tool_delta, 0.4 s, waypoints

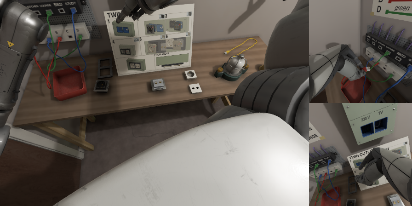R -114 270 498, -74 66 11, 26 14 95, 11, tips 15 31 134, 16 70 136, 7 47 80, -11 43 71. L -424 308 463, 13 83 54, 98 -4 -17, 1, tips 16 -37 134, 18 -60 136, 7 -49 68, -11 -47 60. Base. Head -31 60. Camera 1399, 0 87 49, 100 0 0

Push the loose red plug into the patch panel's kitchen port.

R500500500499500500501t500499500i500500500m500500500r500500500 L550429530520501469499t504464484i507535480m500500500r500500501 B500500500
